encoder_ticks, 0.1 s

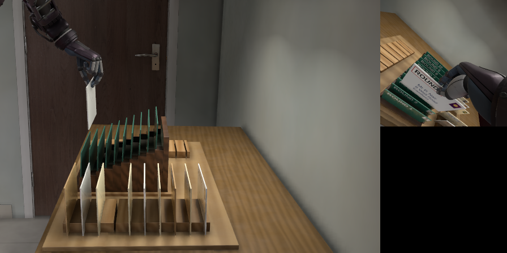R joints 137 17 -115 125 -98 68 -72, 423 21 296, 6 -1 -100, 100 0 6, 0, tips 13 33 104, 20 44 105, 5 44 105, -8 35 48, -18 35 43. Torso joints 653. Base. Camera 574 -1237 521, 10 96 -26, 100 -9 4
3608,2239,742,3470,932,2822,1228,0,13,33,104,20,44,105,5,44,105,-8,35,48,-18,35,43,653,0,0,2048

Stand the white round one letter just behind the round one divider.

3577,2179,731,3473,890,2817,1308,0,14,46,100,18,38,103,4,38,102,-9,35,48,-18,34,43,653,0,0,2048
